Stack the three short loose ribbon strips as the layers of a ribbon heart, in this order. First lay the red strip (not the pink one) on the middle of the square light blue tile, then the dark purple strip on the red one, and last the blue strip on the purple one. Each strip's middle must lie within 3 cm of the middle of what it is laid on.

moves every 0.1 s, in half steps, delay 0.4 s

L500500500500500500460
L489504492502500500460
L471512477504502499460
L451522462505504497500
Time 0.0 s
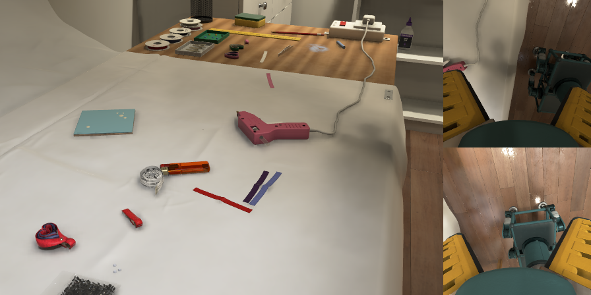C528 R686548465500600500594500467087e718447406 L590538461500600500594500467087e588430401

L437528450507506497460
L427532445509506497464
L424532442509506497500
L422534440509506497500
L422534440509506497500
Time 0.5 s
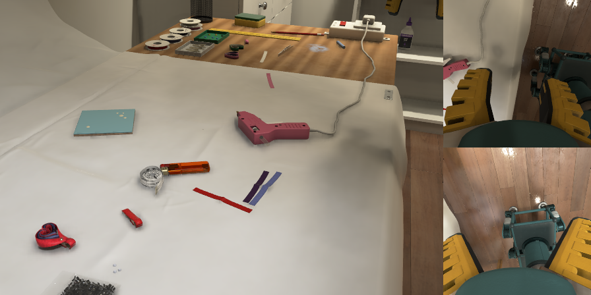C528 R686548465500600500594500467087e718447406 L580543453502600504593500464040e585429397

L420534439509506497500
L420534439509506495500
L420534439509508495500
L422536442509508497500
L422536440509508497500
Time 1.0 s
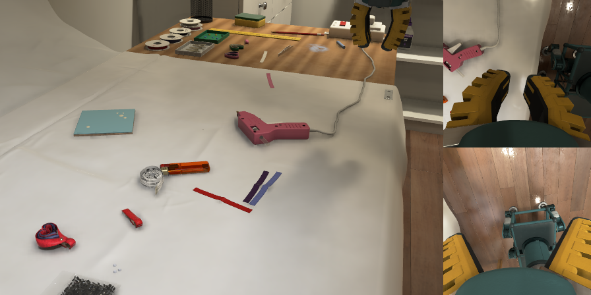C528 R686548465500600500594500467087e718447406 L559552437505599512591500459020e580431395

L424534440509508495500
L424532442509506495500
L422534440509506497500
L422534440509508497500
L424534442509508495500
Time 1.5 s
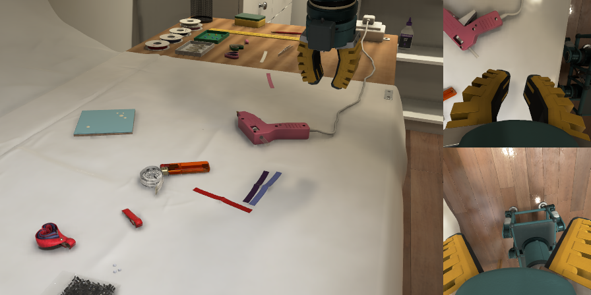C528 R686548465500600500594500467087e718447406 L537561420511597519588499453020e567439395

L422538440509506495500
L426540442509506497500
L435546450507506497500
L445554459507504497500
L464554472505502497500
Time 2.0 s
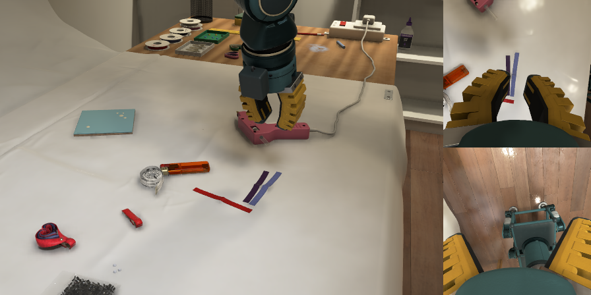C528 R686548465500600500594500467087e718447406 L515571404517595527585500448020e550453389

L482546485502502498500
L495528495
hold
L500502500
hold
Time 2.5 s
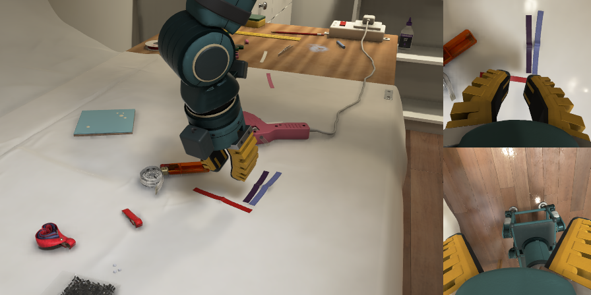C528 R685548465500600500594500467087e718447406 L503585394521593531583499444020e539469384

hold
L501508504
L499522510
L496532514
L496532514
L499526510
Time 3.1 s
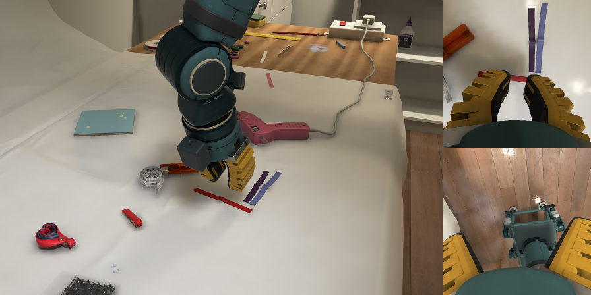C528 R686548465500600500594500467087e718447406 L502587394521593531583500444020e538471384

L499518504
L500512500
hold
hold
L500500500500500500490
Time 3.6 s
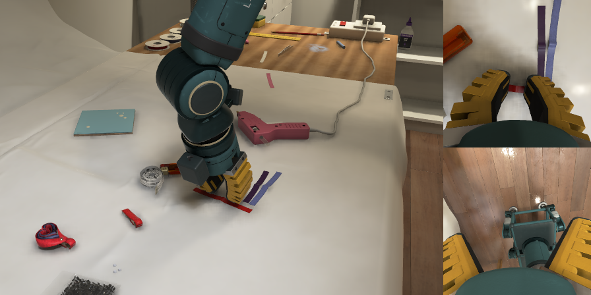C528 R686548465500600500594500467087e718447406 L502594397521593531583500444020e535477385

L500500500500500500490
L500500500500500500490
hold
hold
L500500500500500500495
hold
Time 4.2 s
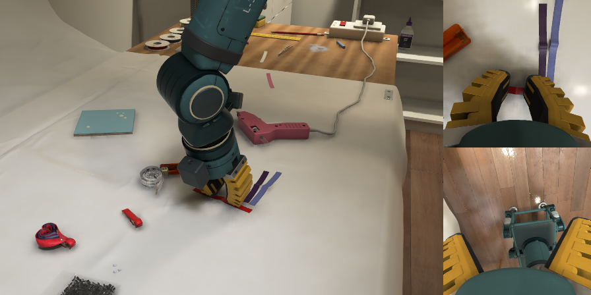C528 R686548465500600500594500467087e718447406 L502595397521593531583500444020e535477385

hold
L500498500
L500484500500500500497
L500468500
L498452502500500500506
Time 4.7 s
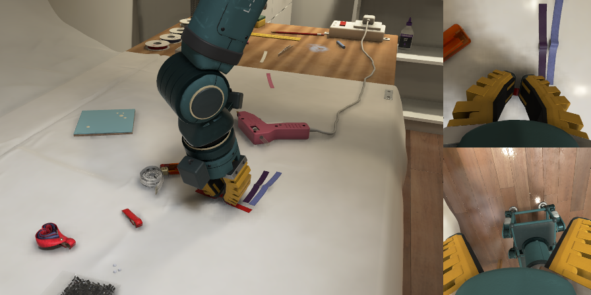C528 R686548465500600500594500467087e718447406 L502595397521593531583500444007e535477385

L500464502
L500488500
hold
L500500500500500500517
L502508500
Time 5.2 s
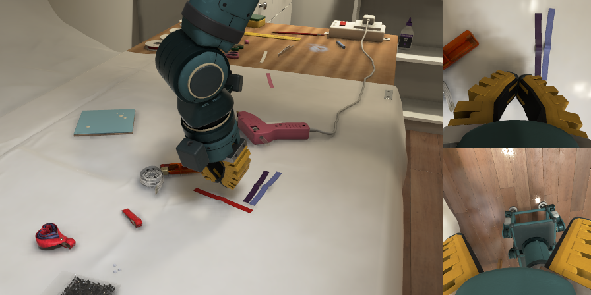C528 R686548465500600500594500467087e718447406 L502586397520593531583500444001e538471385

L502520500
L500520500
hold
L500502500
hold
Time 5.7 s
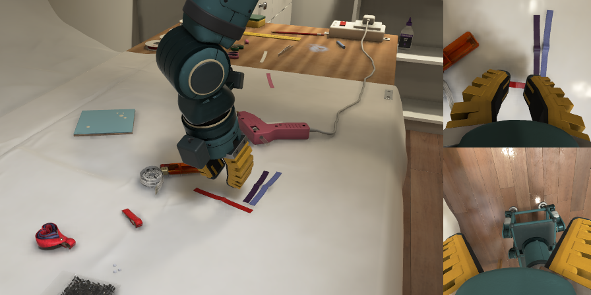C528 R686548465500600500594500467087e718447406 L502589397521593531583500444020e537472385

hold
L502510500
L502524500
L500528500
L500520500
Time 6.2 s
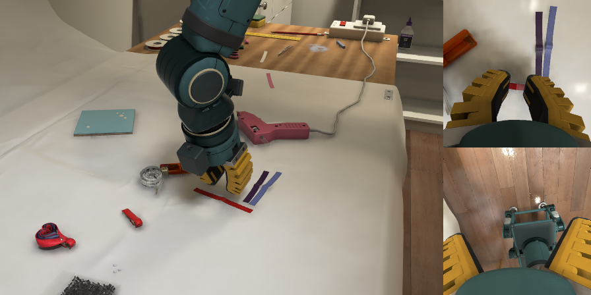C528 R686548465500600500594500467087e718447406 L502590397521593531583500444020e537473385

L500510500
hold
hold
L500502500500500500490
L500502500500500500490
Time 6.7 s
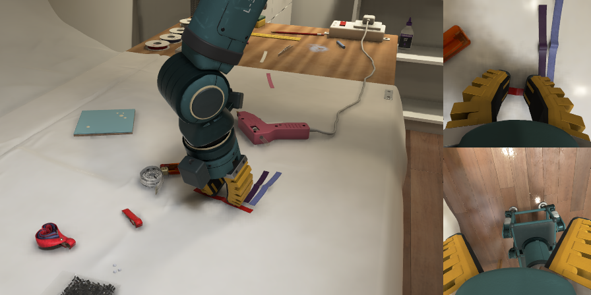C528 R686548465500600500594500467087e718447406 L502595397521593531583500444020e535477384

L500502500500500500490
hold
hold
L500502500500500498494
hold
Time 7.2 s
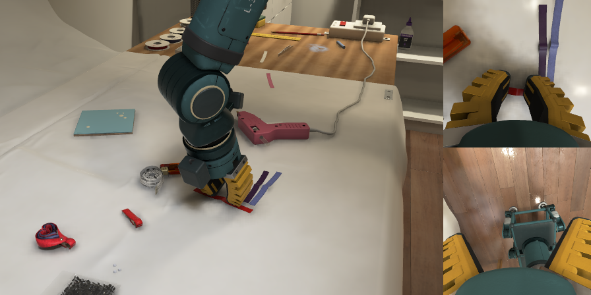C528 R686548465500600500594500467087e718447406 L502595397521593531583500444018e535477384

hold
hold
hold
L500488500
L500472500
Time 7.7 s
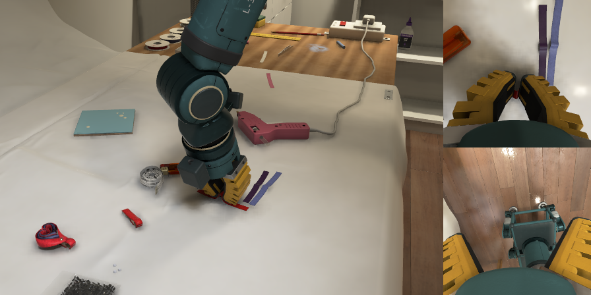C528 R686548465500600500594500467087e718447406 L502595397521593531583500444006e535477384

L498452502
L498440502
L495444505500500500500
L493454509
L495474507
hold
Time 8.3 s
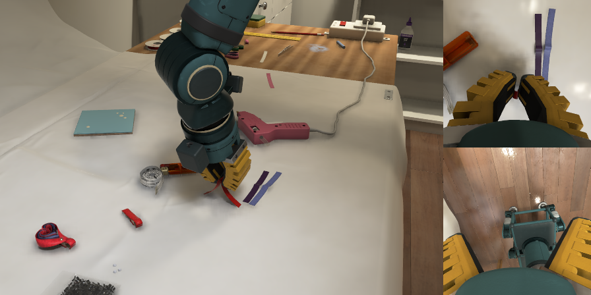C528 R686548465500600500594500467087e718447406 L502585397521593531583500444006e538470385

hold
hold
hold
hold
L485496516502488500500
